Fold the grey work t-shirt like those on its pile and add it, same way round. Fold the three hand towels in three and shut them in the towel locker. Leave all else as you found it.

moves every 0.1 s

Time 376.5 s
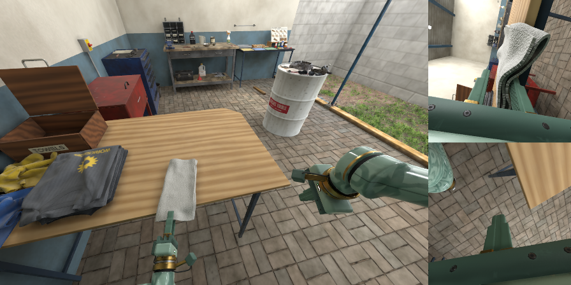C543 R568607301500597526501474597000e631554252 L459641305495497600500600503034e399607242 E500542

L500506504497500500495
L500506501
L500504500500500500495
L500502499
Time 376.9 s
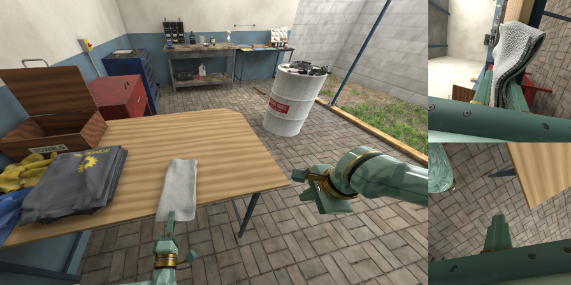C543 R568607301500597526501474597000e631554252 L459644306495500600500600500024e400608242 E500542

L500501499500500500495
hold
L500500500500500500495
hold
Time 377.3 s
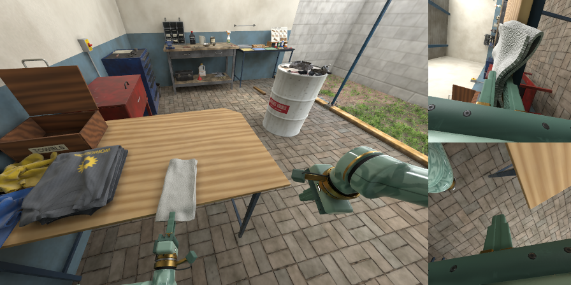C543 R568607301500597526501474597000e631554252 L459644306495500600500600500014e400608242 E500542

L500499500500500500496
hold
L499499500500500500497
hold
